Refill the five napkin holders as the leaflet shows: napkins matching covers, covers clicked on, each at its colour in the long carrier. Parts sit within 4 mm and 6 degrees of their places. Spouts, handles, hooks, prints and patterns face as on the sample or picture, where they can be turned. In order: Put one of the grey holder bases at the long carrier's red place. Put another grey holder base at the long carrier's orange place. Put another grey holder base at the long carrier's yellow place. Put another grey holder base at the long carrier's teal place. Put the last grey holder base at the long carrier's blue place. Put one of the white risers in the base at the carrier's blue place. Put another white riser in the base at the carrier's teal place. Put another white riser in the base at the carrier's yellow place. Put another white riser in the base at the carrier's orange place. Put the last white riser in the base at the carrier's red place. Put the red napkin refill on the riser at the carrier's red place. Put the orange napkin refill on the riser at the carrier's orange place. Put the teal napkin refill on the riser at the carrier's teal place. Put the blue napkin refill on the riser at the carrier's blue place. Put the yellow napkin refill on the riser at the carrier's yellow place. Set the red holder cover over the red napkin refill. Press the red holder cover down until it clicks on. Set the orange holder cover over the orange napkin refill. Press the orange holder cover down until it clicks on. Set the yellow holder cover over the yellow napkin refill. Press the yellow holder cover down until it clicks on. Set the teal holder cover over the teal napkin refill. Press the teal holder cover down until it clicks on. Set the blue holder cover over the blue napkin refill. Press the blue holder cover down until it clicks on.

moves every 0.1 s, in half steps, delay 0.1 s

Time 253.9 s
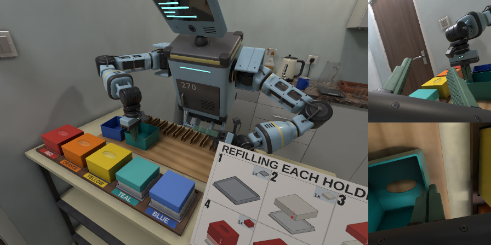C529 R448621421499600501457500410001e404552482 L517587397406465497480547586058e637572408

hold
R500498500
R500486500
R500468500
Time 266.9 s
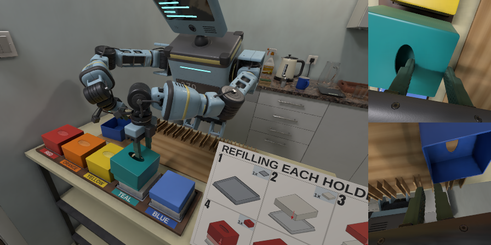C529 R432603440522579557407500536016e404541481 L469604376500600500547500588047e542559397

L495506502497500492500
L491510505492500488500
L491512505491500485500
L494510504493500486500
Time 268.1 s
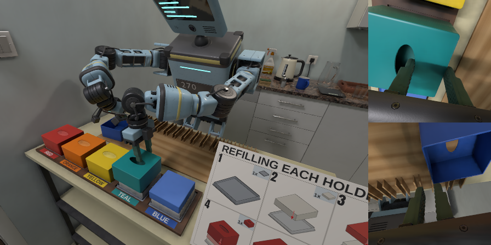C529 R432603440522579557407500536016e404541481 L470609375512599494547500588047e537559400

hold
hold
hold
L494508500500500496500
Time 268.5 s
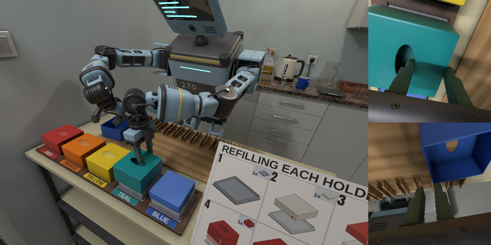C529 R432603440522579557407500536016e404541482 L471609375512599494547500588047e538559399

L490516498501500492500
L487520499502500490500
L489520500501500492500
L495526502504500495500
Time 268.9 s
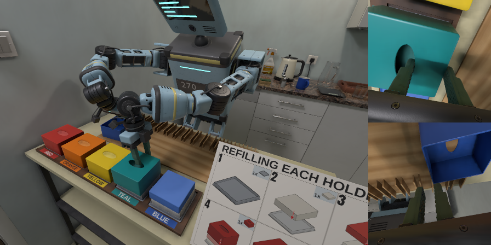C529 R432603440522579557407500536016e404541481 L469611374518598493547498588047e532558403

L500526500
L508518501
L516516502
L519522501501500507500
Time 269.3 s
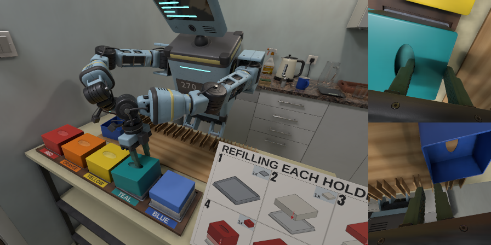C529 R432603440522579557407500536016e404541482 L468614375519598494547496588047e529559406

L517522500496500509500e550520466
L511522500496500505500e532512480
L502518501498500499500
hold
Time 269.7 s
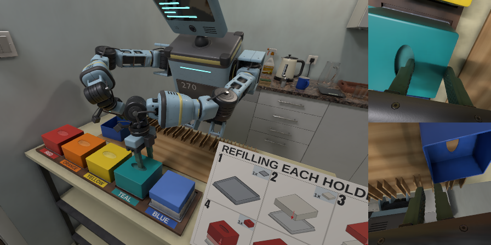C529 R433603440522579557407500536016e404541481 L471616375511599494547500588047e538562399

hold
hold
hold
L500502500
L502492501
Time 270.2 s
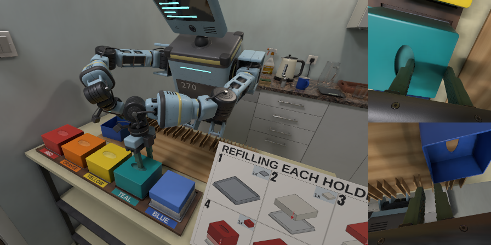C529 R432603440522579557407500536016e404541481 L471616375512599494547499588047e537561400

L508488501495500507500
L516488504495500513500
L516498504498500510500
L504508501
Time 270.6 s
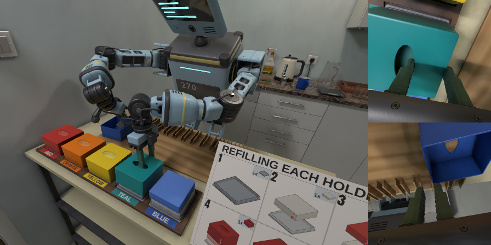C529 R432603440522579557407500536016e404541482 L473614376507599491547505588047e543562397

L492510499
L486506497
L487506495500500494500
L490508498503500488500
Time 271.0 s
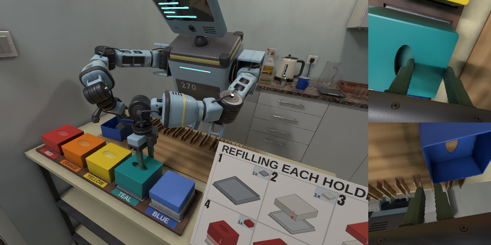C529 R432603440522579557407500536016e404541482 L471615375507599492547504588047e543563397

L494510498502500490500
L500510500
L504510500
hold
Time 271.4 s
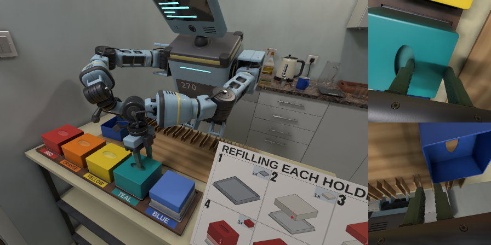C529 R432603440522579557407500536016e404541481 L470616375512599494547500588047e537561400

hold
hold
L503500499
L502492501
L499488508490500498500
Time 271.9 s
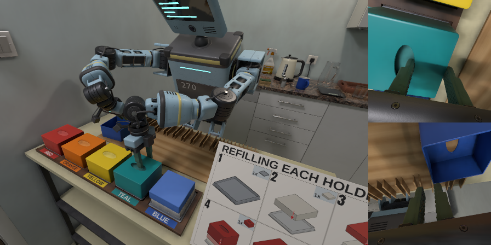C529 R432603440522579557407500536016e404541482 L470616375512599494547500588047e538562400

L495488517482500497500
L497498514486500498500
L499508504
L503512493
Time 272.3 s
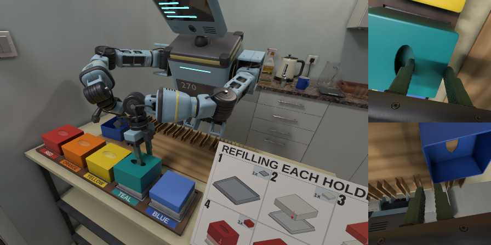C529 R432603440522579557407500536016e404541482 L470614378514598484547508588047e538561400

L503506486502500501500
L503506486507500503500
L503508486513498505500
L501508492509498504500
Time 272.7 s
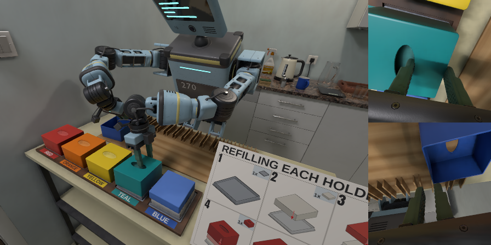C529 R432603440522579557407500536016e404541482 L470616376513598487548505588047e538562400

L499504497
hold
L499500502
L500500500500500500500
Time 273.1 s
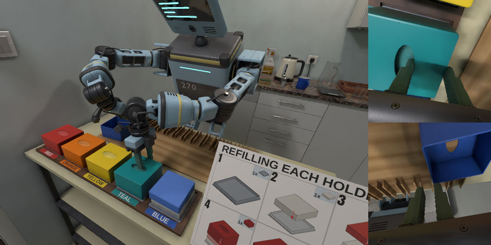C529 R432603440522579557407500536016e404541482 L471617375512599492547502588047e538563400

hold
hold
L499500502500500500510
L499500502500500500505
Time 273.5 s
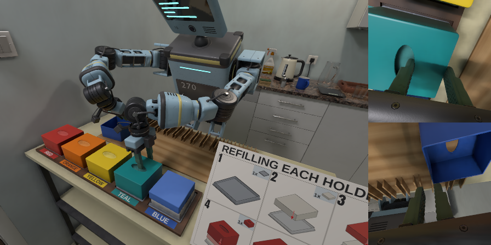C529 R432603440522579557407500536016e404541482 L471617375512599492547502588047e538563400

L500498500
L499490497
L496480494501500503500
L487482478506500511500
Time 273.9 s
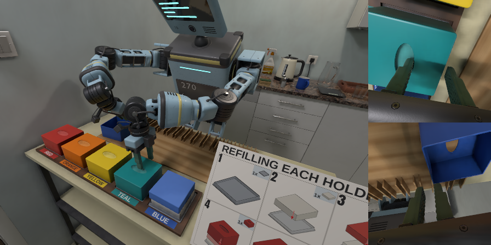C529 R432603440522579557407500536016e404541482 L470616375512599492547502588052e538562400

L479492461510500517500
L479504461511500515500
L483510474506500511500
L490514487504500506500
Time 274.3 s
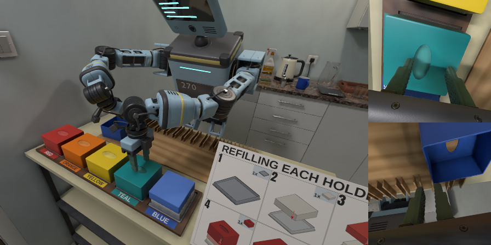C529 R432603440522579557407500536016e404541482 L467614369503600498547500588052e536560401

L498516495
L500516500
L500520500
L500524500
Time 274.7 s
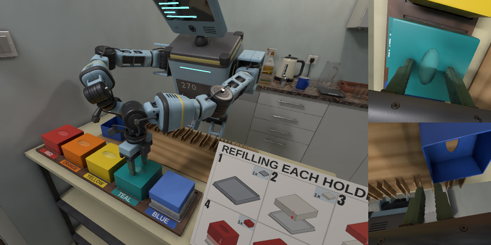C529 R432603440522579557407500536016e404541481 L466616367500600500547500588052e534560402

L500528500
L500530500
hold
L500532500
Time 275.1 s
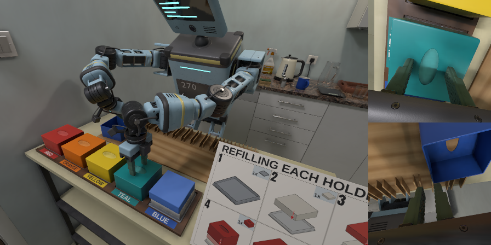C529 R433603441522579557407500536016e404541481 L466616367500600499547501588052e534560403

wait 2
R497510497 L500520500
R495524496 L502506501
R493538497 L502480501
R494544500 L499450502
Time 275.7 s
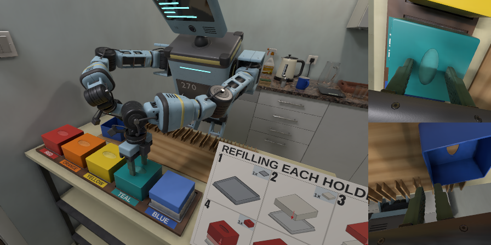C529 R432607440522579557407500536016e404542481 L466616367500600500547500588052e534561402

R497546501 L499432502e503460493
R500546500 L501438503499502502500
R500544500 L507452503496506509500
R500540500500502500500 L513462505494510519500
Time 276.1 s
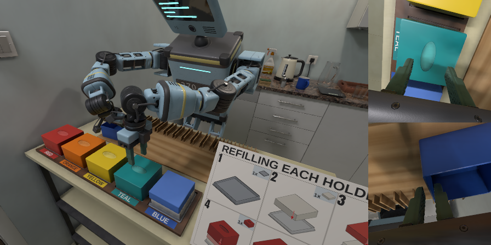C529 R431617440522579557407500536016e405547480 L466603367499600499548501588052e535554400

R500528500 L520464508493512527500
R500514500 L523466513491516533506
R500506500 L522466515490518535500
R500502500500500500484 L523466518490518535500
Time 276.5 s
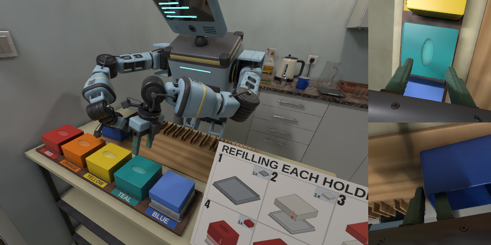C529 R431621440522579557407500536016e405551479 L470596369477597494555518582058e553558391

L521466517489518532500
L522468515489518532500
L522466515490518535500
L524464516492518536500
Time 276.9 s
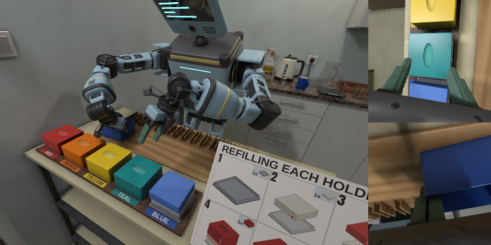C529 R431622440522579557407500536001e405551479 L475588373453588491558538572058e571563387

L523464518491518533500
R500498500 L523464518491516533500
R500486500 L523464518490516535500e570518509
R500468500 L524464516490518535500
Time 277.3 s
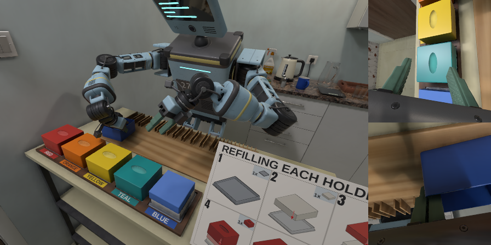C529 R431621440522579557407500536001e405551479 L480580377431572493554557561058e586568387

R500442500 L526466517490518535500
R500418500 L525472519490518535500
R501400498 L525472519488518534500
R506394496499500497500e500438504 L525474519488516534500
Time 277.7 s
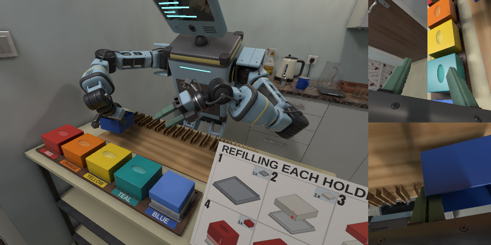C529 R431607440523579557407500537001e404545481 L485573381415552499545575549058e601573390

R521400485496500488500e508434501 L527474518490516535500
R534410475492500477500e510454496 L529476518491518533500
R547420465488502471500 L529472518490518535500
R552430461486504466500 L527478519490518535500
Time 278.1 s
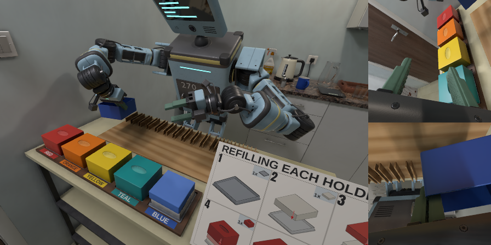C529 R436586436532579553408513536001e405533482 L491567385405530507530588538058e612578396

R556430458484504464500 L529476520488518534500
R556428458484504464500 L529474520488518534500
R557430456484504464500 L530474521490518535500
R557434456484504464500 L530476521490518535500
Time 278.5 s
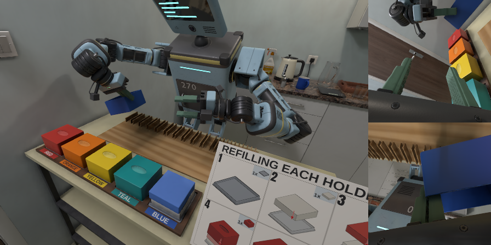C529 R449571427553573543416540536001e407531480 L497562390402506519511595528058e617587403

R556440458484504464500 L530476521488518534500
R556446458484504464500 L526474521488518534500e474554533
R554450457484504464500 L510476523490518535500e457552526
R554452457484504464500 L493476523490516535500e439550518
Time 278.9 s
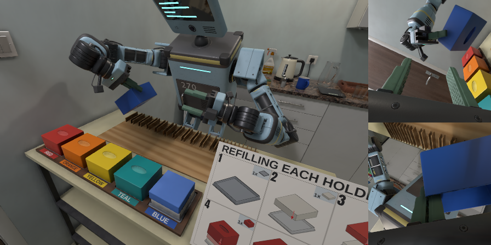C529 R461558418572561533431565531001e409533476 L503556394407483532490597520058e614599410

R554454457484504464500e517512479 L480480522490514530500e432540514
R554452457484504464500 L477482519492512525500e436528509
R551452460484504465500 L484488513495508517500e457516504
R547456463485504468500 L491496505497504507500e480508501
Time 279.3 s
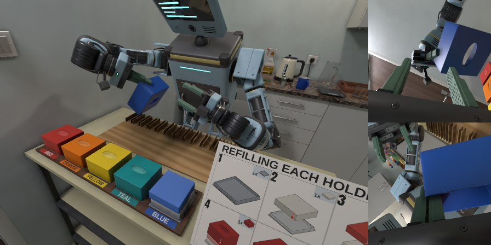C529 R472548408587543525452584524001e413535471 L499552399416467543471594517058e601608414

R539456466488504471500 L499498502499502502500
R532464474492502477500 L500500500
R519478486494502487500
R509492495
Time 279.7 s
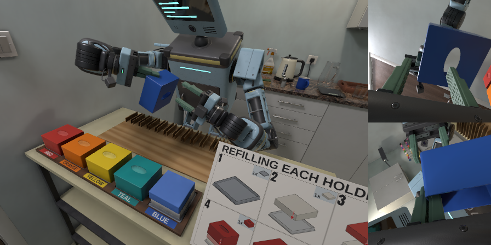C529 R480540402594528520469594517001e418538466 L499552399417465544470594516058e598609414

hold
hold
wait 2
L491498505
L482494508
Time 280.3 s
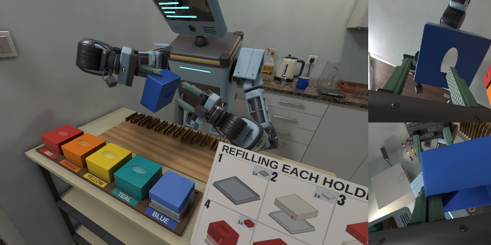C529 R481539402594527519470594517001e418539466 L498552399417466544470594516058e598609414

L471490512499502497500
L466490514
L468490515
L475492514
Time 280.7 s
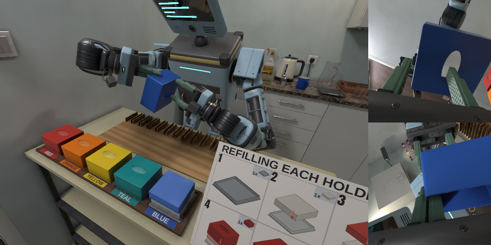C529 R481539402594527519470594517001e418539466 L492550402417467545471594516058e594608412

L485494509
L491496505
hold
hold
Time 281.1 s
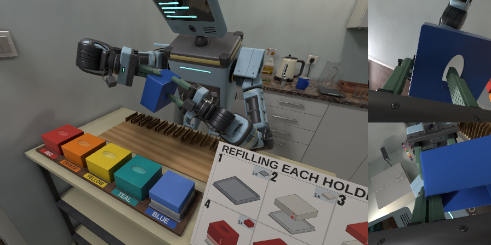C529 R481539402594527519470594517001e418539466 L489549404417467545471594516058e591608411

L500500500500500500485
hold
hold
R500498500
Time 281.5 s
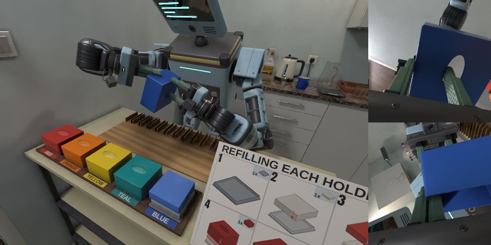C529 R481539402594527519470594517001e418539466 L489549404417467545471594516047e591608411

hold
L500502500500500500494
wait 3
R500498500499500497514
hold
hold
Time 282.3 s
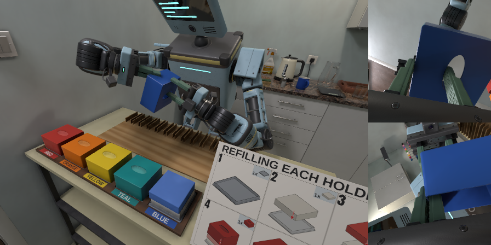C529 R481539402594527519470594516010e418539466 L489549404417467545471594516047e591608411

hold
R494500500
R482496497
R466492493
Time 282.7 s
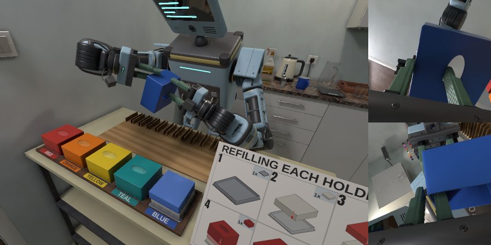C529 R480539402595526519470594516015e418539466 L489549404417467545471594516047e591608411

R451486489 L500498500
R446486489
R458488492
R476494495502500501540 L500500500509504495500e509492493
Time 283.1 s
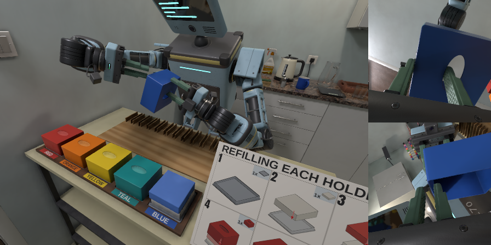C529 R470536399595526519471594516015e420537465 L489549403417467545471594516047e591608411

R492498499500498500540 L500500500525512486500
R498500499500500500540 L501500498546520476500
R500500500500500500540 L500500500566526464500e525478482
R500500500500500500540 L500498500577532458500
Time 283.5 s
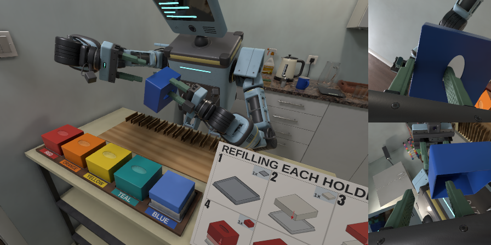C529 R468536399595526519470594517058e421537464 L489549403417466545486590542047e593606409

R500500500500500500540 L500498500580534457500e529466477
R500500500500500500530 L500500500580534457500e519476484
L500500500580534457500e508492497
L500500500580534457500e500500500
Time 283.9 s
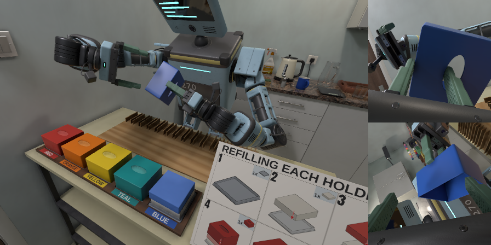C529 R468536399595526519470594516110e421537464 L489549404417467545526549583047e599600405

L500500500580534457500e500502500
L500502500583534456500e503500499
L500498500583534456500e500500500
L500498500580534457500e497500501
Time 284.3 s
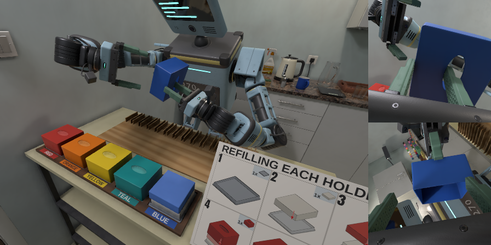C529 R468536399594526519470594516110e421537464 L489549403417466545552482583047e599600405

L500500500582534457500e499502502
L500500500583534456500e499504502
L500500500583534456500e500500500
L500500500580534457500e501496498
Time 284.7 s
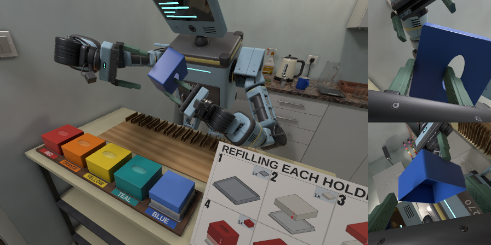C529 R468536399594526519470594516110e421537464 L489549403417467545552425541047e599600405

L500500500580534457500e501498498
L500500500574532461500e497504501
L500500500558524469500
R500498500 L499502497536514480500
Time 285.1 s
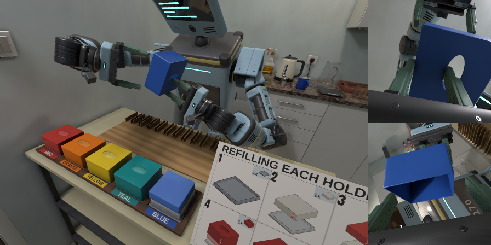C529 R468536399594526519470594516110e421537464 L489549403417467545528406482047e599600405

L500504494517502485500
L499510482507494483500
L497516471505488476500
L495520464506484470500
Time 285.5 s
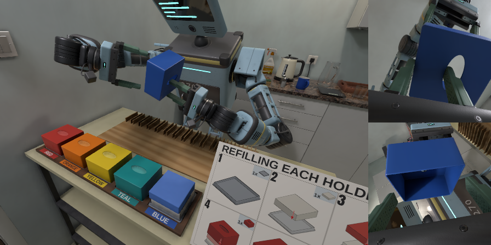C529 R468535399594526519470594516110e421537464 L489551401413473541515406469047e602596403

L498524462507480466500
L499524461507480466500
L499524461505482465500
L499524459505482465500
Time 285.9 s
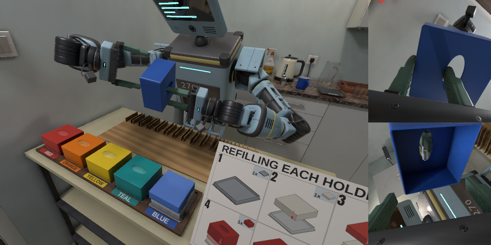C529 R468536399594526519470594516110e421537464 L488556392404493527497406465047e611583398

L499526459507480466500
L501526460508480464500
L503524460508482464500
L503524460507482466500
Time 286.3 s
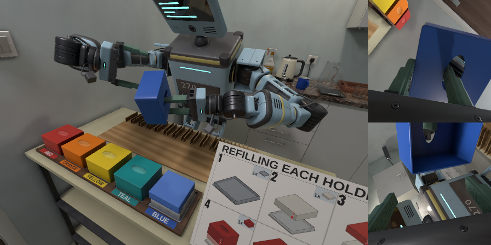C529 R468536399594526519470594516110e421537464 L489561383403518514478411459047e616566393

L503526460507482466500
L503528460508480464500
L503532460508480464500
L505534461507482466500
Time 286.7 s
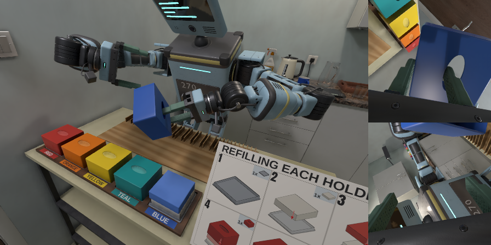C529 R468536399594526519470594516110e421537464 L489567375409542502463421450047e615553390

L505536461507482466500
L507538462507480466500
L506538464507480466500
L506536464507482466500
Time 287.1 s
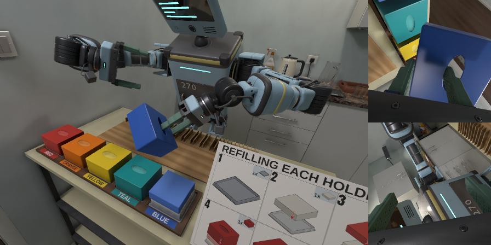C529 R468536399594526519470594516110e421537464 L491575366423563492453435440047e609547388

L506536464507482466500
L509538463507482466500
L509536463507482466500
L508536464507482466500
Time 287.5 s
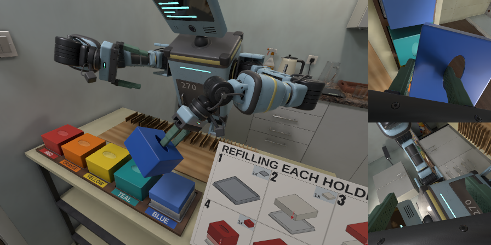C529 R468536399594526519470594516110e421537464 L493583358443581487447452430047e599543386

L508534464505482465500
L509536467505482465500
L509536471507480466500
L508538480507480466500
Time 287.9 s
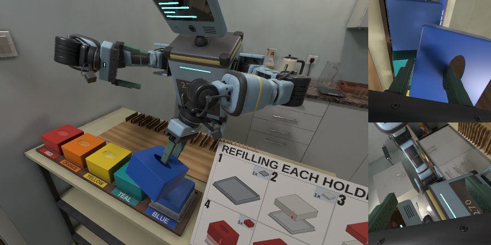C529 R468536399594526519470594516110e421537464 L495591350467593485447469421047e587540385

L508538490506482468500e436492504
L507534499505486472500
L504522500503490482500
L502512501502494490500
